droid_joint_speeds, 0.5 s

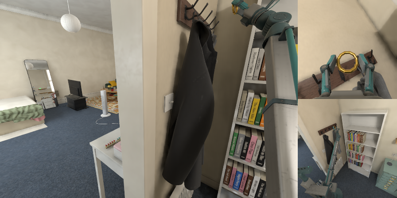R joints 15 136 265 258 92 -37 147, 870 -82 852, 68 44 59, 70 -61 -37, 63. Torso joints 393. Base. Camera 46 192 565, 94 22 -27, 23 -97 0

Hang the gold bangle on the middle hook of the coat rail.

[-0.20, 0.01, 0.013, 0.013, -0.21, 0.08, 0.07, 0.47, 0.000, 0.000, 0.000, 0.000]
